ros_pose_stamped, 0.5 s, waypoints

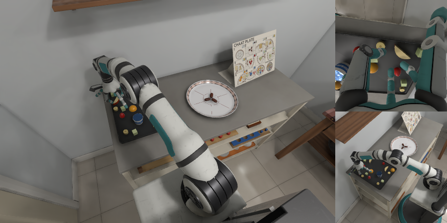R 756 165 911, 0 0 -100, 63 -77 0, 48, tips 0 -32 147, 109 -35 133, 19 26 147, -19 26 147, -113 -37 129. Base. Camera 12 156 1639, 55 -26 -79, -43 -90 0
pose: {position: {x: 0.7556, y: 0.1647, z: 0.9109}, orientation: {x: -0.942, y: -0.337, z: 0.000, w: 0.001}}
gripper: {position: 0.0483}
thumb: {thumb_x: 0.0000, thumb_y: -0.0320, thumb_z: 0.1468}
index: {index_x: 0.1086, index_y: -0.0352, index_z: 0.1330}
middle: {middle_x: 0.0193, middle_y: 0.0260, middle_z: 0.1466}
ring: {ring_x: -0.0189, ring_y: 0.0259, ring_z: 0.1466}
little: {little_x: -0.1127, little_y: -0.0370, little_z: 0.1289}
base: {forward: 0.0000, left: 0.0000, turn_left: 0.000}

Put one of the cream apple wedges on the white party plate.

pose: {position: {x: 0.7670, y: 0.1639, z: 0.9110}, orientation: {x: -0.755, y: -0.656, z: 0.001, w: -0.001}}
gripper: {position: 0.0482}
index: {index_x: 0.1125, index_y: -0.0364, index_z: 0.1292}
middle: {middle_x: 0.0194, middle_y: 0.0260, middle_z: 0.1466}
ring: {ring_x: -0.0191, ring_y: 0.0260, ring_z: 0.1465}
little: {little_x: -0.1126, little_y: -0.0370, little_z: 0.1290}
base: {forward: 0.0000, left: -0.0001, turn_left: 0.000}
